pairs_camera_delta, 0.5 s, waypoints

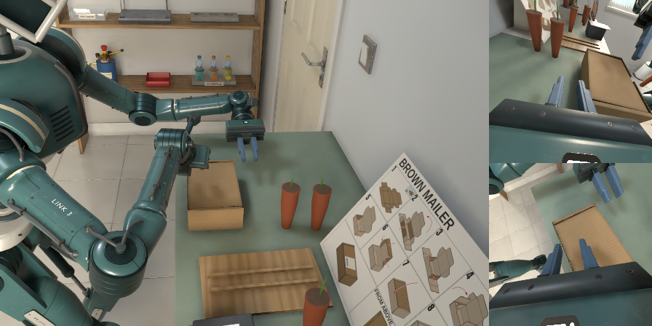R -130 4 1121, 9 21 97, 99 8 -11, 33. L 14 -18 1244, 14 81 -57, -99 5 -16, 24. Base. Camera 1609, 5 -83 -55

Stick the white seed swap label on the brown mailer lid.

R: position x=+35 y=+28 z=-69 rotation rx=+27.1 ry=+10.8 rz=+28.9 | L: position x=-31 y=-30 z=-46 rotation rx=+20.2 ry=+0.1 rz=+3.5 | base forward=+0 left=+0 turn_left=+0.0
